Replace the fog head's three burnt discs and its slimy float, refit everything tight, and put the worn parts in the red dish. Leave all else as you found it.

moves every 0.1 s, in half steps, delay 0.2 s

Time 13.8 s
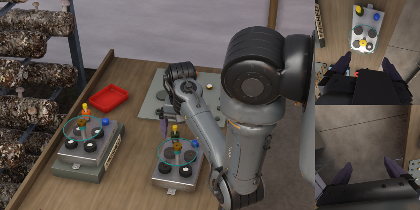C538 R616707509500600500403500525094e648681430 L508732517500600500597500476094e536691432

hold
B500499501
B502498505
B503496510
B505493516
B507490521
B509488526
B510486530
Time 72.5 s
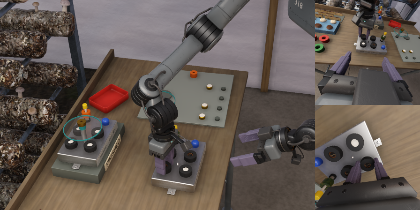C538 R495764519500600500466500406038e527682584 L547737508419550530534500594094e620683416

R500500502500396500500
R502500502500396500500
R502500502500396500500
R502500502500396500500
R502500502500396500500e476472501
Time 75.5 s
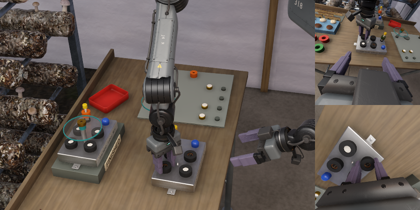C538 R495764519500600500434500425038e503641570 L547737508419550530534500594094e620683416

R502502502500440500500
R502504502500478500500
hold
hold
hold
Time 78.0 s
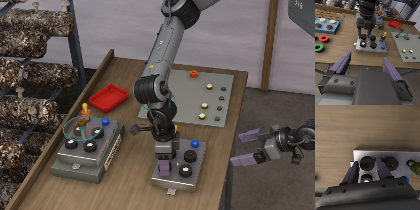C538 R495765519500600500525500597050e512665584 L547737508419550530534500594094e620683416

R500500500500606500500
R502500500500606500500
R502500500500604500500
R500500500500604500500e514518501
R500500500500606500500
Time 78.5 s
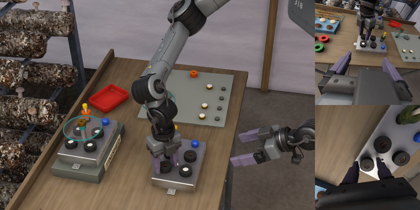C538 R495764519500600500595500531050e517672586 L547737508419550530534500594094e620683416

R498500498500606500500
R500502500500606500500
R500500500500606500500
R500500500500604500500
R500500498500604500500
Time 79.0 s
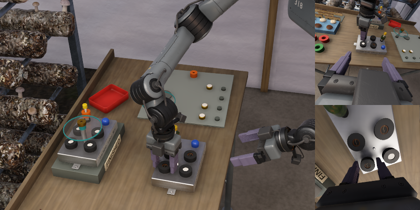C538 R495765519500600500577500437050e522678586 L547737508419550530534500594094e620683416

R500500500500604500500
R500500500500606500500
R500500500500598500500
R500500500500560500500
R500500500500522500500
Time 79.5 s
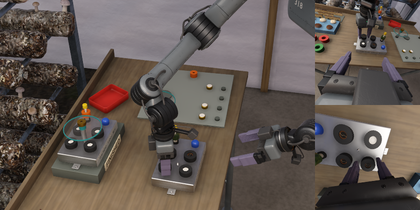C538 R495764519500600500489500401050e529684584 L547737508419550530534500594094e620683416

R500500500
R500500500500498500460
R500500500500498500460
R500500500500500500460
hold
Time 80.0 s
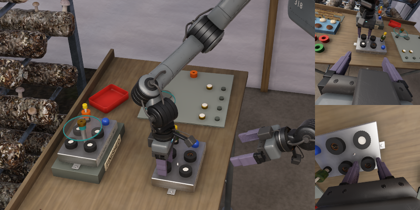C538 R495764519500600500472500404050e530684584 L547737508419550530534500594094e620683416

hold
R500500500500500500460
R500500502500500500490
R500500502500500500490
R500500502500500500490
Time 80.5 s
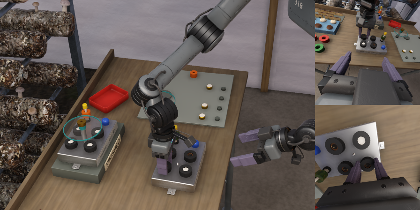C538 R495764519500600500471500404038e530684584 L547737508419550530534500594094e620683416

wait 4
R500500502500456500500
R500500502500412500500e474478507
R500500502500396500500
R500500502500396500500
R500500502500396500500
R500500502500396500500
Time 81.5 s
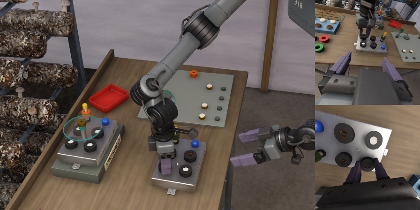C538 R495764519500600500533500405038e524680585 L547737508419550530534500594094e620683416

R502500502500396500500
R502500502500396500500
R502500500500396500500
R502500500500396500500
R502500500500396500500
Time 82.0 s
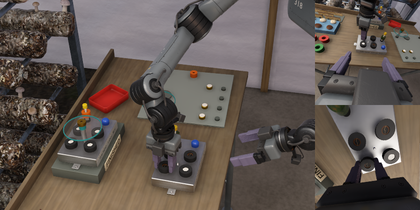C538 R495764519500600500597500475038e519674585 L547737508419550530534500594094e620683416

R502500500500396500500e478470499
R502500500500394500500
R504502500500394500500
R504502502500396500500
R504502502500396500500
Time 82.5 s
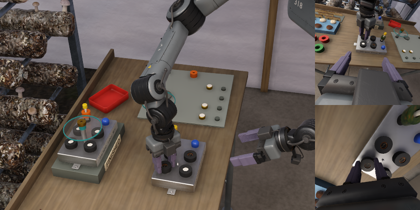C538 R495764519500600500574500568038e513667584 L547737508419550530534500594094e620683416

R504502502500396500500
R504502502500396500500
R504502502500396500500
R504502502500396500500
R504502502500396500500
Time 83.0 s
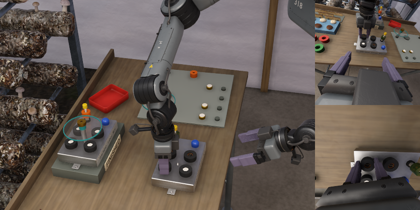C538 R494764519500600500484500599038e510660582 L547737508419550530534500594094e620683416

R504502502500396500500
R504502502500396500500
R504502502500396498500
R504502504500396498500e487466481
R504502504500396500500
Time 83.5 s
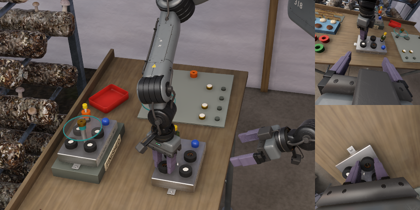C538 R495764519500600500409500542038e506653579 L547737508419550530534500594094e620683416

R502502504502396500500
R502502502502396500500
R502502502500396500500
R502502502500396500500
R502502502502396500500
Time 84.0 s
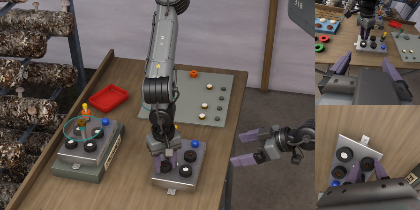C538 R495764519499600500415499447038e504644573 L547737508419550530534500594094e620683416

R502502502502402500512
R502502502500438500500
hold
hold
R500500498500508500500
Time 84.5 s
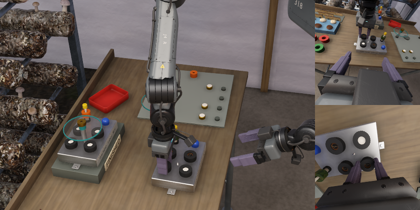C538 R495764519500600500476500403046e503638568 L547737508419550530534500594094e620683416

R498500496500544500500
R498500498500586500500
R500500502502604500500
R500500500502606500500
R500500500500606502500
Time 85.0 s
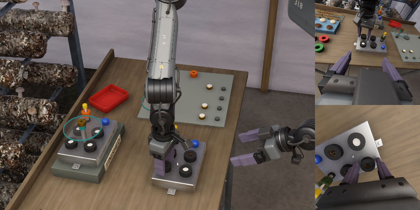C538 R495764519500600500437500422050e504643572 L547737508419550530534500594094e620683416

R502500500500606502500
R500500500500606500500
R500500500500606500500
R500502500500606500500
R500502500500606500500
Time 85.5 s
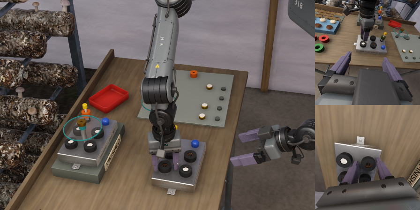C538 R495764519500600501401500512050e506652578 L547737508419550530534500594094e620683416

R500500500500606500500
R500500500500606500500
R500500500500606500500
R500500500500606500500
R500500500500606502500
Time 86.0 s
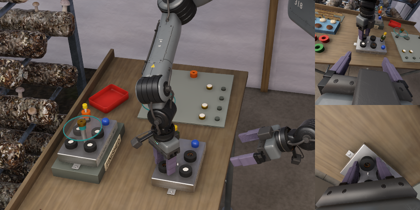C538 R495765519501600500458500591050e509660582 L547737508419550530534500594094e620683416

R500500500500606500500
R500500498500606500500
R500502500502606500500
R500502498500606500500e514520503
R500500500500608500500
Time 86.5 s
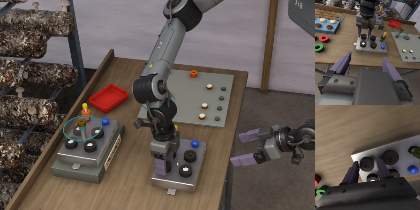C538 R495764519500600500555500584050e514667584 L547737508419550530534500594094e620683416

R500500500500606500500
R500500500500606500500
R500500500500606500500
R500500500500606500500
R500500500500606500500
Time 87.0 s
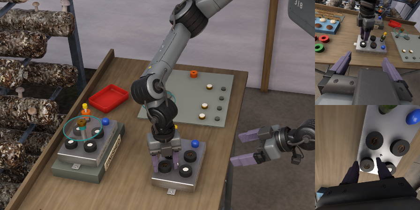C538 R495764519500600499600500498050e519673586 L547737508419550530534500594094e620683416

R500500500500606500500
R500500500500606500500
R500500500500606500500
R500500500500608500500
R500502500500608500500e520518493
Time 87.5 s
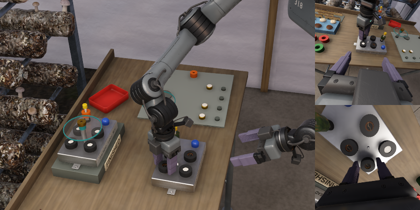C538 R495764519500600499551500414050e525680586 L547737508419550530534500594094e620683416

R500502500500606500500
R500500500500598500500
R502500500500562500500
hold
hold
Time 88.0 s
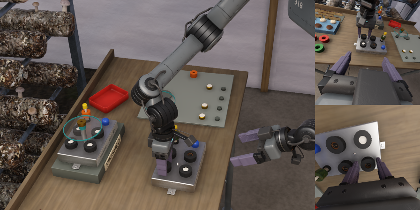C538 R495765519500600500460500408050e530685584 L547737508419550530534500594094e620683416

R498500500500500500460
R498500500500500500460
R500500500500500500460
R500500500500500500460
R502500502500498500490
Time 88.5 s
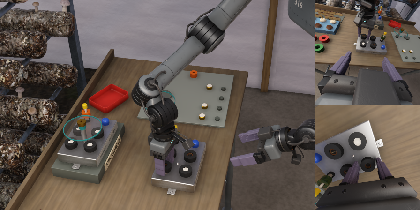C538 R495765519500600500456500410040e530685584 L547737508419550530534500594094e620683416

R502500502500498500490
R502500502502500500490
hold
R502500502500500500500
hold
